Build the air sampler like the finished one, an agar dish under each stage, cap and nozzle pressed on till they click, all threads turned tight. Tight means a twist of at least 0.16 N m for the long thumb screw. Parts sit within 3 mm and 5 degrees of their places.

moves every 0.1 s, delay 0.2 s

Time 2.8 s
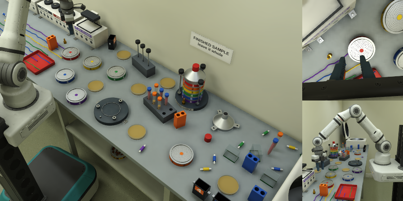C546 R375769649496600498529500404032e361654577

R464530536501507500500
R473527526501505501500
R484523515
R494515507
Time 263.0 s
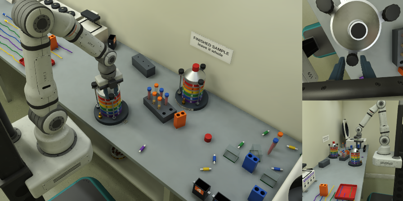C546 R453755500501600500573499569034e410626456

hold
R500500500500504500500
R500500500500523500500
R500500500500545500500
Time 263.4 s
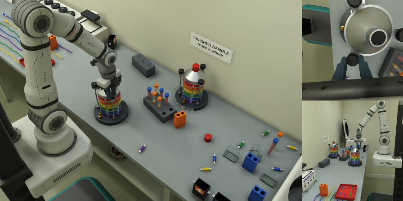C546 R453755500501600501556499583025e410626456

R500500500500558500500
R500500500500560500500
R500500500500560501500
R500500500500560501500
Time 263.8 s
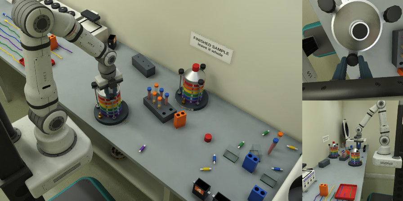C546 R453755500501600500594499534025e411626457

R500500500500560501500
R500500500500560501500
R500500500500560501500
R500500500501560501500
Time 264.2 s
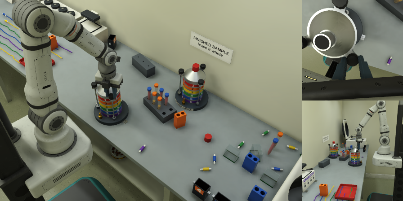C546 R453755500501600499588499453025e411626457

R500500500501560500500
R501500500501561500500
R501500500501561500500
R501500500501560500500
